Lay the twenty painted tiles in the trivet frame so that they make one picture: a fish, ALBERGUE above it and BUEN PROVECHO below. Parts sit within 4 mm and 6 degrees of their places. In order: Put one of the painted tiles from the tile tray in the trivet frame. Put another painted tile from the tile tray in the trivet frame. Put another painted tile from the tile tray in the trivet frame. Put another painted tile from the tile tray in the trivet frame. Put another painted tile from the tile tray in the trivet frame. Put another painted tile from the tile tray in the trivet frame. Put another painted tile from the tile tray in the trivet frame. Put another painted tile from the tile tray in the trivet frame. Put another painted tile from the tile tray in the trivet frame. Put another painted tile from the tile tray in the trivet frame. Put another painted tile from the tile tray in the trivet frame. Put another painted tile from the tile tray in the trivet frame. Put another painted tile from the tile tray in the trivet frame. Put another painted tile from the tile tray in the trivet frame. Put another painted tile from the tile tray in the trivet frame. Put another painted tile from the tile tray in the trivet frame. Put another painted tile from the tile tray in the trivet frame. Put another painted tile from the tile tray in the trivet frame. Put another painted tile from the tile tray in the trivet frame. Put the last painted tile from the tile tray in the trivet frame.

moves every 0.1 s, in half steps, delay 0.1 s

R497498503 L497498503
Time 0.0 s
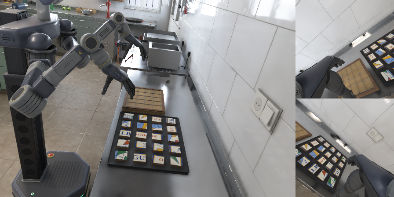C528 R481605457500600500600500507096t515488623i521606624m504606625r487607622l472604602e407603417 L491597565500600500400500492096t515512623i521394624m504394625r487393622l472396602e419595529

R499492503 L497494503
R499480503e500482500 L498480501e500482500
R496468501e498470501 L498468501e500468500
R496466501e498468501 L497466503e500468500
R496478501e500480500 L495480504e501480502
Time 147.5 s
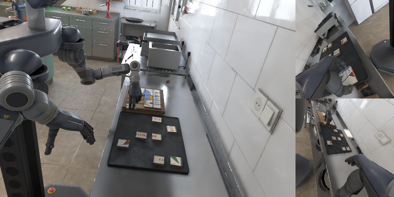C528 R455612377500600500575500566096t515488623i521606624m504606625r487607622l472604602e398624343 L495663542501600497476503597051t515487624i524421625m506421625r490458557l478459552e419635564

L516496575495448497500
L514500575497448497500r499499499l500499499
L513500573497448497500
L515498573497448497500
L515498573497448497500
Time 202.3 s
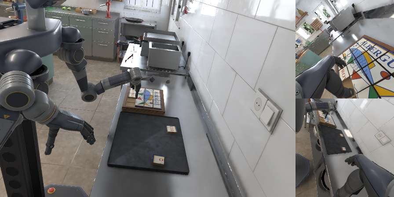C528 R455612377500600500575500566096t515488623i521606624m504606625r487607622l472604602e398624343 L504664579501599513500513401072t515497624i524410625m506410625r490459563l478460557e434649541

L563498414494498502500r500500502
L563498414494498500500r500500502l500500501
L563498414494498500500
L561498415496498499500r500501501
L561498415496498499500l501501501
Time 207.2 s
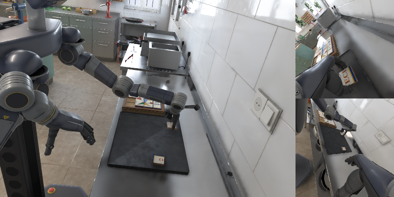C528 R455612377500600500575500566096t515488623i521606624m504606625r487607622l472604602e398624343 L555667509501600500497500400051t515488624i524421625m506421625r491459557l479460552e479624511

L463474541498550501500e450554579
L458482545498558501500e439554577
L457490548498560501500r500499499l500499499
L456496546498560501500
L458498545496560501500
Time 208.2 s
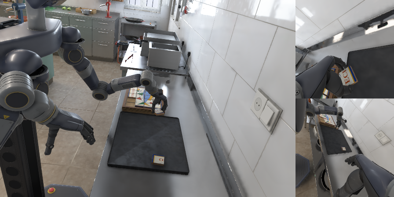C528 R455612377500600500575500566096t515488623i521606624m504606625r487607622l472604602e398624343 L533662533496600498411495454051t515488624i524422625m506421625r490458556l478458551e442646541

L459500547499560503500
L459498547501560502500
L459498547501560502500
L457500548501560502500
L457498548501560502500e478484537
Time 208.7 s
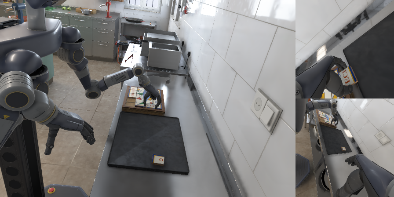C528 R455612377500600500575500566096t515488623i521606624m504606625r487607622l472604602e398624343 L522662546493600501401493509051t515488624i524422625m506421625r490458556l478458551e432646547

L456498546501560504500
L456500546501560504500
L458500545501560502500
L458498545503560501500
L456498546503560501500
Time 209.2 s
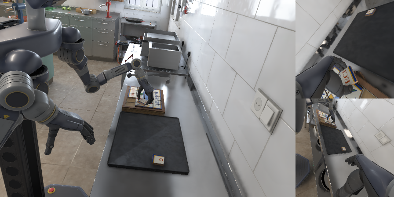C528 R455612377500600500575500566096t515488623i521606624m504606625r487607622l472604602e398624343 L509662560493600507425490565051t515488624i524422625m506421625r490458556l478458551e429640557

L456500546503560501500
L458500545503560501500
L456504546503560503500
L458508545503560501500e496458539
L461512540503554501500e486452542
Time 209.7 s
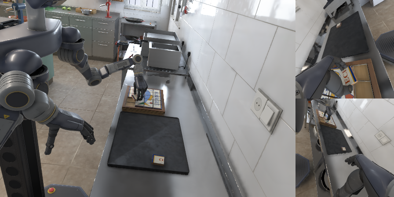C528 R455612377500600500575500566096t515488623i521606624m504606625r487607622l472604602e398624343 L499663572496599511466488593051t515488624i524422625m506421625r490458556l478458551e429631566

L466516536503546501500e485454537
L473518526502534499500e488464527
L482518516502524499500e491474518
L490512509502514499500e497486509
L495506504
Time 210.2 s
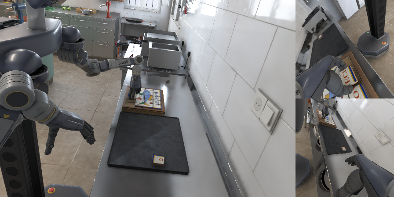C528 R455612377500600500575500566096t515488623i521606624m504606625r487607622l472604602e398624343 L492668580500599514500486599051t515488624i524422625m506421625r490458556l478458551e426623573

hold
L497500499500500500500
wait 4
L499498498
L501498496
hold
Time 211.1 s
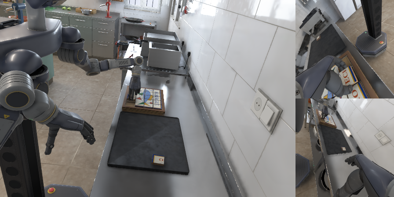C528 R455612377500600500575500566096t515488623i521606624m504606625r487607622l472604602e398624343 L492669579501599514501486599051t515488624i524422625m506421625r490458556l478458551e426623572

hold
hold
L497502499
L497508499501502502500
L497514499
L497514499
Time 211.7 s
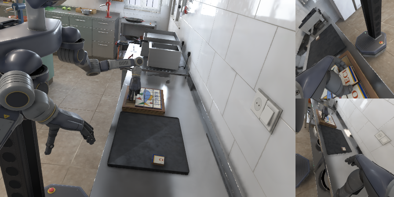C528 R455612377500600500575500566096t515488623i521606624m504606625r487607622l472604602e398624343 L492671579500599514502486599051t515488624i524422625m506421625r490458556l478458551e427623572

L497510499
L497504499
hold
hold
Lt501492500i500504500m500504500
L499498498t501500500i500500501m500501500
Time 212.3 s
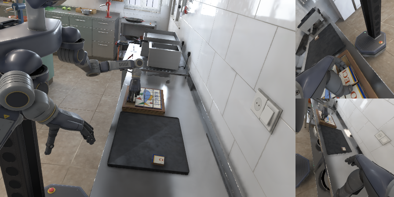C528 R455612377500600500575500566096t515488623i521606624m504606625r487607622l472604602e398624343 L492672579500599514502486599052t515488624i524421626m507421626r490458556l478458551e427624572

Lt500502500i500499500m500499500
L497496499t500502500i500497500m500497500
L498490501t499503500i500496500m500496500
L503484497498500501500t500507500i500491500m500491500r500501502l500501501
L524484475489498499500i500491500m500491500r500503503l501503503
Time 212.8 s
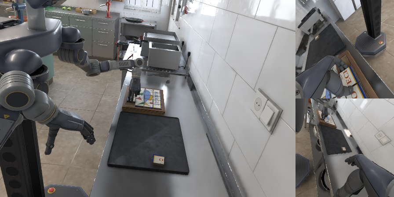C528 R455612377500600500575500566096t515488623i521606624m504606625r487607622l472604602e398624343 L493670578500599513502487599065t515494624i524414626m507414626r490459557l478459551e427624572

L546486454480498498500t500505500r500501506l500501504
L559490441475500500500l500501503
L559490441475500500500r500500504l500499504
L539492460483500499500r500500502l501501504
L517494482491500499500t500499500r500500502l501501504
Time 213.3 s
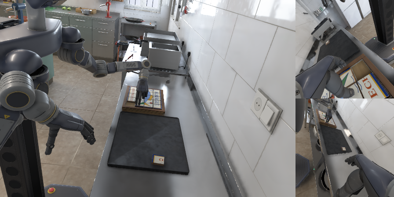C528 R455612377500600500575500566096t515488623i521606624m504606625r487607622l472604602e398624343 L507668564500600493501507600073t515497624i524410626m507410626r490460563l479460558e440623569

L503496495r500500502
Lr500500502
Lr500500502
hold
L499500498
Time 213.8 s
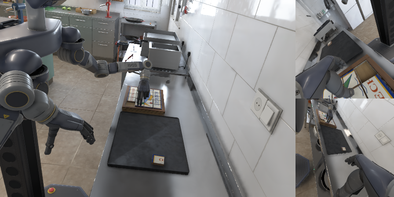C528 R455612377500600500575500566096t515488623i521606624m504606625r487607622l472604602e398624343 L507668564500600493501507600072t515497624i524410626m507410626r490460566l479461559e441623568

L497508499
L495514497502500499500
L496512499
L496508499
L496504495e497498503
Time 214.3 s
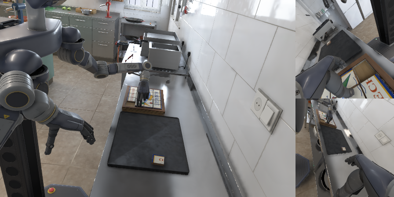C528 R455612377500600500575500566096t515488623i521606624m504606625r487607622l472604602e398624343 L506670564500600494501506600073t515497624i524410626m507410626r490460566l479461559e440624568

L499500490
L499500490
L499500490
L498498492
L497496497
